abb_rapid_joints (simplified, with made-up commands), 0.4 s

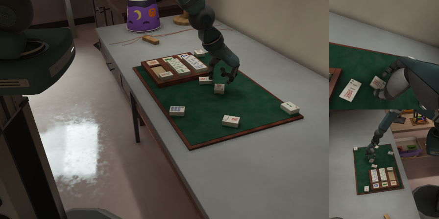R joints -16 47 101 8 29, 601 188 932, -22 24 -95, 96 -12 -26, 26, tips 15 18 124, 15 76 125, 6 44 74. Torso joints 747. Base. Camera 489 -762 1412, -7 84 -53, 100 5 -6
MoveAbsJ [-16.2,47.0,100.7,7.8,28.7], v10, fine, tool0;
g_MoveTo 26.5;
Set_thumb [15.0,18.2,124.4];
Set_index [15.1,75.8,125.5];
Set_middle [6.4,43.6,74.3];
Set_torso [747.3];
Set_base [0.0,0.0,0.0];

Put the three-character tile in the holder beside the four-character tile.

MoveAbsJ [-16.1,47.5,100.7,6.8,29.1], v20, fine, tool0;
g_MoveTo 26.6;
Set_thumb [14.9,18.5,124.3];
Set_index [15.2,76.0,125.2];
Set_middle [6.4,43.3,74.0];
Set_base [0.2,0.0,0.0];
